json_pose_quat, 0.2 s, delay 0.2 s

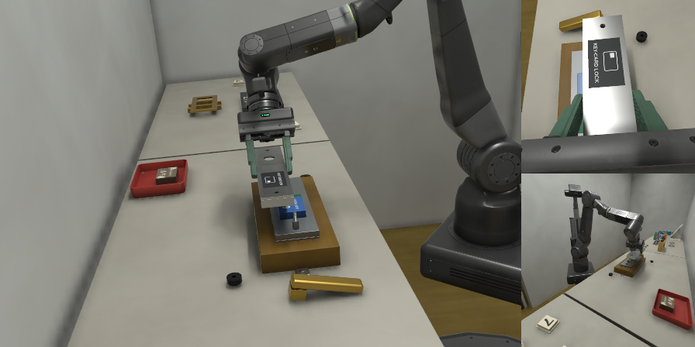R 362 397 980, -44 50 -74, 75 66 0, 58. Base. Camera -263 1185 1394, 59 -71 -39, -79 -61 -9
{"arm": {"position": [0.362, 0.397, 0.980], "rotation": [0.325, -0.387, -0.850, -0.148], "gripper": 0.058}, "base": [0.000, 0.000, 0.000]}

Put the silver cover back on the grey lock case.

{"arm": {"position": [0.339, 0.378, 0.972], "rotation": [0.327, -0.386, -0.850, -0.146], "gripper": 0.048}}
